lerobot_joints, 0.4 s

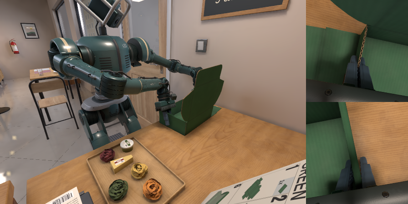R joints 76 -9 -103 86 56 -90 102, 396 105 832, 37 -13 -92, -5 -99 12, 15. L joints 25 65 -32 109 59 -77 27, 457 365 855, 31 -2 -95, -7 -100 0, 2. Torso joints 389. Base. Camera 797 -419 1235, -64 65 -40, 72 69 -2
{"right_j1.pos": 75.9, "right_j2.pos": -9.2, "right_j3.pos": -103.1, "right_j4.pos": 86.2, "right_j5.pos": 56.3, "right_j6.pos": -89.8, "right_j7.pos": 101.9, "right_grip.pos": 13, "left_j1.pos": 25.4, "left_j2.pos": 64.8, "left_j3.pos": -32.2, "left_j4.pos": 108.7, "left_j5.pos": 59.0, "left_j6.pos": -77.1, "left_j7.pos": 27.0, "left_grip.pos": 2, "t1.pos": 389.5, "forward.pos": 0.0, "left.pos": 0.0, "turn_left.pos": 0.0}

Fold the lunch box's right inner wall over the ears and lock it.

{"right_j1.pos": 74.8, "right_j2.pos": -6.6, "right_j3.pos": -102.5, "right_j4.pos": 88.6, "right_j5.pos": 54.1, "right_j6.pos": -86.9, "right_j7.pos": 103.8, "right_grip.pos": 0, "left_j1.pos": 25.2, "left_j2.pos": 64.9, "left_j3.pos": -32.3, "left_j4.pos": 108.9, "left_j5.pos": 58.7, "left_j6.pos": -76.9, "left_j7.pos": 26.9, "left_grip.pos": 0, "t1.pos": 389.1, "forward.pos": 0.0, "left.pos": 0.0, "turn_left.pos": 0.0}
